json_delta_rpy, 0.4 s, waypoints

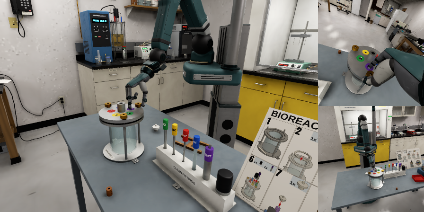R 359 363 204, -10 32 -94, 91 41 4, 25, tips 16 21 124, 13 77 129, 7 44 75. Base. Camera 206 1105 478, 7 -93 -35, -100 -8 1

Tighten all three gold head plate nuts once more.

{"arm": {"position": {"x": 0.8, "y": -10.0, "z": 25.0}, "rotation": {"roll": -0.7, "pitch": -0.2, "yaw": 0.3}, "grip": 0.25, "thumb": {"thumb_x": -0.2, "thumb_y": 0.4, "thumb_z": 0.0}, "index": {"index_x": -0.5, "index_y": 0.1, "index_z": 0.1}, "middle": {"middle_x": 0.0, "middle_y": 0.0, "middle_z": 0.1}}}
